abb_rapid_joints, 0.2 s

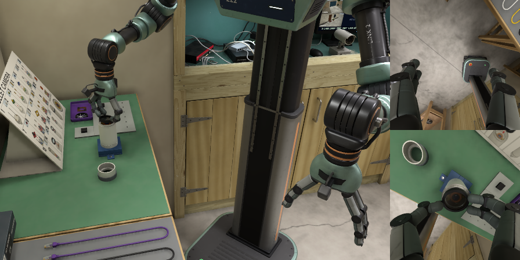R joints -18 40 110 37 -85 106, 350 -392 967, 6 0 -100, -6 -100 0, 40, tips 0 -29 130, 12 29 130, -12 28 131. L joints 18 27 96 29 -114 93, 489 382 1089, 0 0 -100, 0 -100 0, 126, tips 0 75 145, 12 -74 147, -12 -74 147. Torso joints 931. Base. Camera 1087 489 1627, -69 -49 -53, -59 81 3
T_ROB_R: MoveAbsJ [-17.6,39.8,109.9,36.9,-84.7,105.9], vmax, fine, tool0;
T_ROB_R: g_MoveTo 39.9;
T_ROB_R: Set_thumb [0.0,-28.8,130.1];
T_ROB_R: Set_index [11.5,29.0,130.4];
T_ROB_R: Set_middle [-11.5,27.6,130.5];
T_ROB_L: MoveAbsJ [18.4,27.3,96.4,28.5,-114.1,93.2], vmax, fine, tool0;
T_ROB_L: g_MoveTo 126.1;
T_ROB_L: Set_thumb [0.0,75.1,145.4];
T_ROB_L: Set_index [11.5,-74.1,146.5];
T_ROB_L: Set_middle [-11.5,-74.1,146.5];
Set_torso [930.6];
Set_base [0.0,0.0,0.0];

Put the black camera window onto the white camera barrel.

T_ROB_R: MoveAbsJ [-10.8,35.4,105.0,35.4,-95.6,101.9], vmax, fine, tool0;
T_ROB_R: g_MoveTo 25.5;
T_ROB_R: Set_thumb [0.0,-24.8,128.5];
T_ROB_R: Set_index [11.5,25.0,128.8];
T_ROB_R: Set_middle [-11.5,25.4,129.8];
T_ROB_L: MoveAbsJ [18.6,27.2,96.1,28.4,-114.1,93.1], vmax, fine, tool0;
